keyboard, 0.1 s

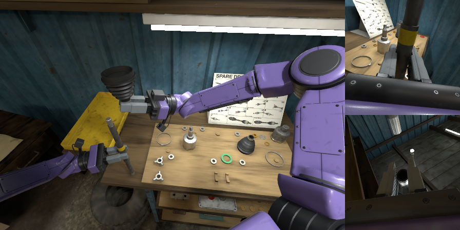R -140 291 337, -91 -29 -31, 33 -4 -94, 22. L -185 520 318, 97 0 25, 25 0 -97, 25. Base. Head -23 45. Camera 712, 0 71 71, 100 0 0

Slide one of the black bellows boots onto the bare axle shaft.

R> a7 f2 s2 x3 L> x10
